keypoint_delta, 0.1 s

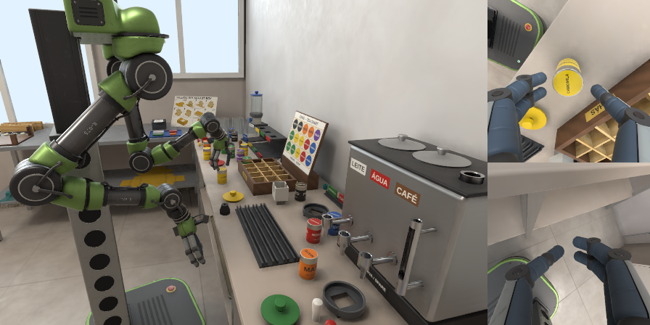R -144 618 771, 41 78 -47, -10 -48 -87, 12, tips 0 -15 146, 12 14 147, -12 14 147. L -107 484 1309, 0 100 0, 63 0 77, 62, tips 0 40 145, 12 -38 147, -12 -39 147. Base. Camera 1358, 0 34 94, 100 0 0

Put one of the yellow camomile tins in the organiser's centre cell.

R500500500500498496500502504t500500500i500499500m500500500 L500517500503500504498501496t500500500i500500500m500499500
